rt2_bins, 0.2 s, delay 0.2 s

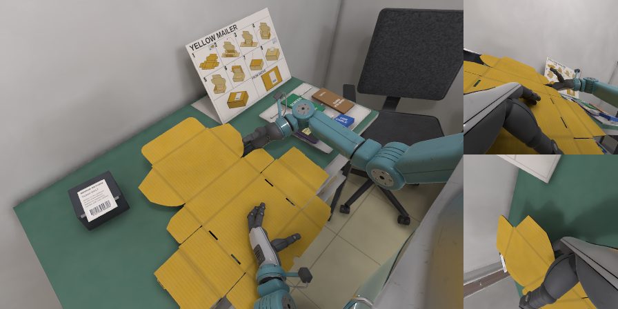R 597 -124 896, 6 98 21, 52 14 -84, 80, tips 15 -1 125, 21 95 125, 5 94 125. L 380 -47 820, 17 -92 -35, -97 -9 -23, 96, tips 14 12 123, 21 -106 124, 5 -106 125. Base. Camera 181 267 1471, 52 -45 -73, -70 -71 -6

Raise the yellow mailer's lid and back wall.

0 128 128 128 128 128 128 43 128 128 128 128 128 128 128 128 128 129 128 123 128 136 128 0 128 128 128 128 128 128 129 128 128 128 128 128
